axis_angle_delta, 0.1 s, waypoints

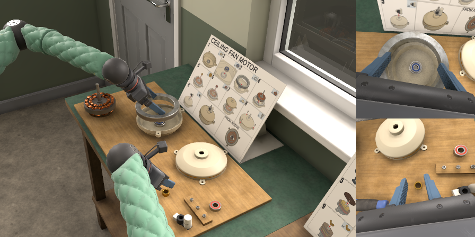R 654 -176 72, 63 12 -77, 20 -98 0, 37. L 798 152 102, 64 -14 -76, -21 -98 0, 105. Base. Camera 259 -941 936, 40 70 -60, 87 -50 0

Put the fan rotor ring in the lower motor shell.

right position: 0.0 0.0 0.0
left position: 0.1 -1.0 -0.6; rotation: -0.25 -0.48 -0.84 0.6; gripper: 11.0
base: 0.0 0.0 0.0
